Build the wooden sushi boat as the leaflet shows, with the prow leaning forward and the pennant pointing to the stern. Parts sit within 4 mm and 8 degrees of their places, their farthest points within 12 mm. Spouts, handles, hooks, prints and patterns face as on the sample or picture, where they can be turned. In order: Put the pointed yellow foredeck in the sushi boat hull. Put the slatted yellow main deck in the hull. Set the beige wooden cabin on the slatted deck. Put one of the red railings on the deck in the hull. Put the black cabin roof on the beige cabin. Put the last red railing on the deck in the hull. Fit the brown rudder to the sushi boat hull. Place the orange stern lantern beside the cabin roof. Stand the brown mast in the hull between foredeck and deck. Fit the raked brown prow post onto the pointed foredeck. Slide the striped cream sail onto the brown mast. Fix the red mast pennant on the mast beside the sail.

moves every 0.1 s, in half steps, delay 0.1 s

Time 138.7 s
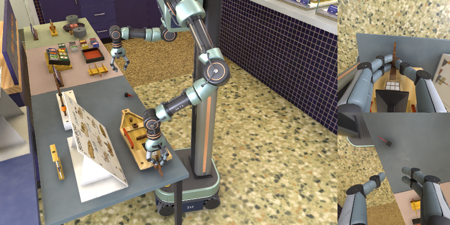C536 R420712661501600500402501482035t500473645i512525646m488525646e497659677 L484735479507600496409505458002t500510645i512491646m488490646e544633496

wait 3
Lt500489495i500509496m500511495
Lt500499500i500501500m500501500
Lt500502500i500499500m500499500
Lt500503500i500497500m500498500
Lt500503500i500496500m500497500
Lt500508500i500492500m500492500
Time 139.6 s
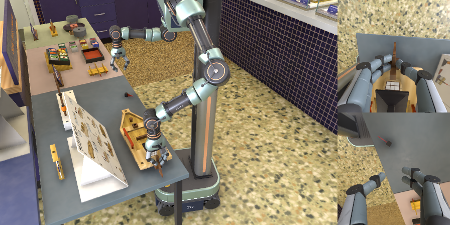C536 R420712661501600500402501482035t500473645i512525646m488525646e497659677 L484735479507600496409505458009t500513645i512488646m488487647e544633496

Lt500508500i500492500
hold
hold
hold
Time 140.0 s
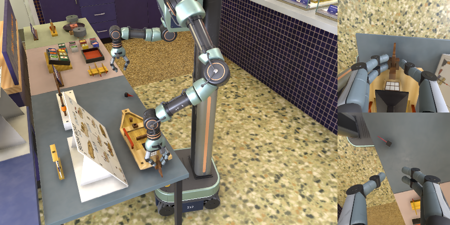C536 R420712661501600500402501482035t500473645i512525646m488525646e497659677 L484735479507600496409505458024t500521645i512480646m488480647e544633496

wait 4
L503498504
hold
hold
hold
L500490502
